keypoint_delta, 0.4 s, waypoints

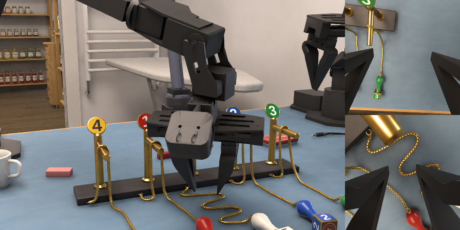R 47 216 511, 4 98 17, 97 0 -26, 31. L 257 86 618, -10 97 22, 91 0 41, 66. Camera 249, 0 22 98, 100 0 0

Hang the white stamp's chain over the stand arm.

R501517506504499497495499500 L500500500
